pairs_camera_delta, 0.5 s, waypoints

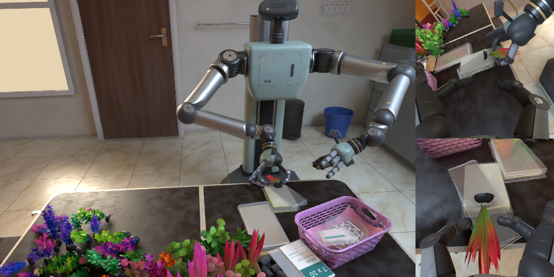R 268 184 1141, 4 89 -45, -100 2 -5, 41, tips 0 -30 129, 23 103 129, 0 29 131, -23 101 130. L 407 110 1082, -86 50 13, 13 -5 99, 41, tips 0 30 129, 23 -102 129, 0 -28 131, -23 -102 129. Camera 673, -3 -91 -42

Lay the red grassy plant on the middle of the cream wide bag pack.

R: position x=-2 y=-6 z=-1 rotation rx=-0.4 ry=-2.4 rz=+3.9 thumb thumb_x=+0 thumb_y=+0 thumb_z=+0 index index_x=+0 index_y=+0 index_z=+0 middle middle_x=+0 middle_y=+0 middle_z=+0 ring ring_x=+0 ring_y=+1 ring_z=-1 | L: position x=+0 y=+0 z=+0 rotation rx=-0.2 ry=+0.0 rz=-0.2 grip=+1 thumb thumb_x=+0 thumb_y=+0 thumb_z=+0 index index_x=+0 index_y=-1 index_z=+0 middle middle_x=+0 middle_y=+0 middle_z=+0 ring ring_x=+0 ring_y=-1 ring_z=+0
